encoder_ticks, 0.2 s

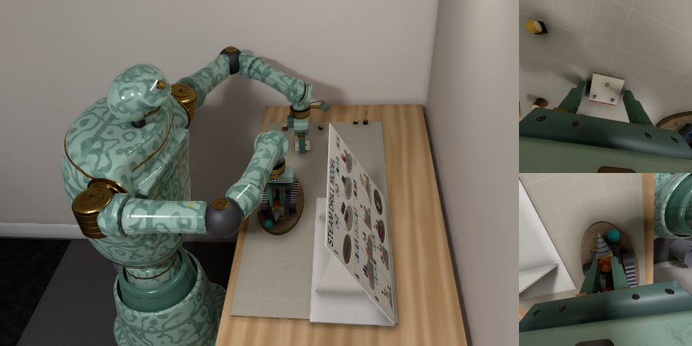R joints 103 -3 -91 87 -124 109 -45, 440 91 81, 0 0 -100, -98 -18 0, 21. L joints 85 84 -81 111 116 -99 -107, 425 448 28, 0 0 -100, 27 -96 0, 67. Torso joints 233. Base. Camera 835 -980 1152, -29 71 -64, 95 30 -10
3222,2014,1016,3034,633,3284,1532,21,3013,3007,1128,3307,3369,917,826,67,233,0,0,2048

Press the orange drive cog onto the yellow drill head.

3219,2015,1015,3036,632,3282,1533,32,3006,3006,1126,3305,3359,929,821,67,233,0,0,2048
